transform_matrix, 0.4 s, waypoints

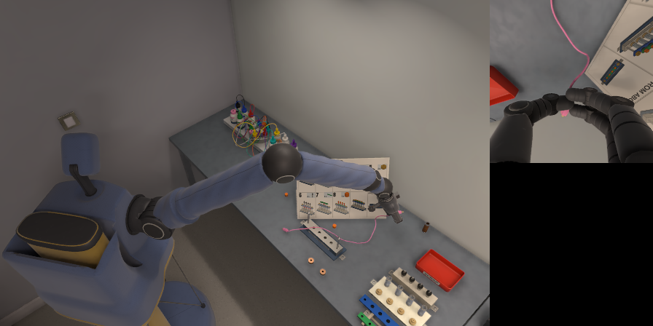R 427 -1136 125, 27 -33 -90, 88 47 9, 0, tips 0 -7 160, 15 1 158, -15 7 162. Base. Camera -585 -845 1402, 67 24 -70, 23 -97 -10
matrix: -0.398 0.876 0.272 0.427 0.818 0.473 -0.327 -1.136 -0.415 0.093 -0.905 0.125; gripper: 0.000; thumb: 0.000 -0.007 0.160; index: 0.015 0.001 0.158; middle: -0.015 0.007 0.162
base: 0.000 0.000 0.000

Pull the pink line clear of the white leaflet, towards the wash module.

matrix: -0.399 0.876 0.271 0.423 0.822 0.472 -0.319 -1.130 -0.407 0.095 -0.908 0.226; thumb: 0.000 0.012 0.142; index: 0.015 -0.014 0.148; middle: -0.015 -0.013 0.148
